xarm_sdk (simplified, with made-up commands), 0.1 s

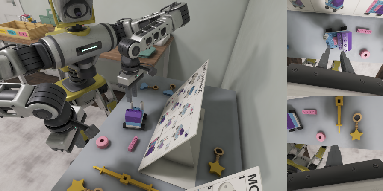R 385 -234 147, -12 19 -97, 56 -80 -23, 0. L 320 36 141, 0 0 -100, 25 -97 0, 30. Base. Camera 744 -332 574, -55 57 -61, 72 70 0
right.set_servo_cartesian([384.6, -233.6, 147.0, -166.8, -0.4, 34.9])
right.set_gripper_position(0)
left.set_servo_cartesian([319.8, 36.2, 141.1, -179.8, 0.1, 14.7])
left.set_gripper_position(235)
base.move(0.0, 0.0, 0.0)

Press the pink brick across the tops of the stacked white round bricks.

right.set_servo_cartesian([369.6, -284.4, 161.3, -175.5, 0.0, 34.9])
left.set_servo_cartesian([335.2, 25.3, 143.1, -179.8, 0.1, 24.2])
base.move(-0.2, 0.0, 0.0)
